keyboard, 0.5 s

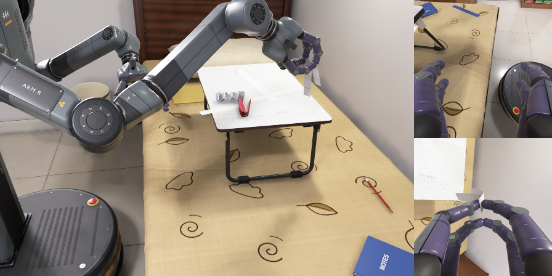R 288 364 982, 73 57 39, 53 -82 21, 0, tips 22 -11 174, 22 6 171, -22 6 172, -22 -6 171. L -232 596 1120, 25 66 -71, -95 4 -30, 151, tips 22 88 176, 22 -88 176, -22 -88 176, -22 88 176. Camera 1321, 0 54 84, 100 0 0

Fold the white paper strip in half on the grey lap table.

R> d36 f49 w84 i5 q2 l15
